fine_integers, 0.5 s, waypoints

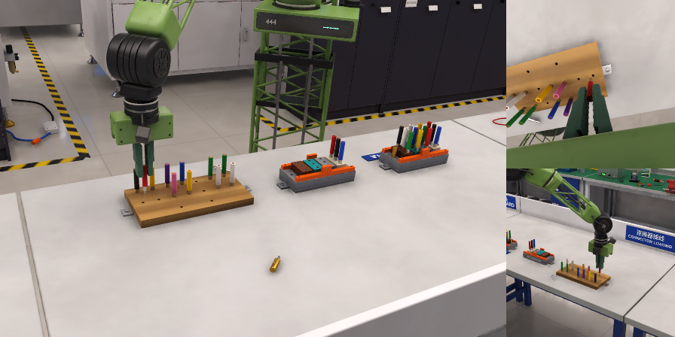R 1089 -159 79, 0 0 -100, 62 -78 0, 9. Base. Camera 1939 210 583, -87 -15 -46, -20 98 6
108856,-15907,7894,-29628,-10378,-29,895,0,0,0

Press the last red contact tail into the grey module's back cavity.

102322,-6043,13653,-29620,-10374,17,3,3,-4,2
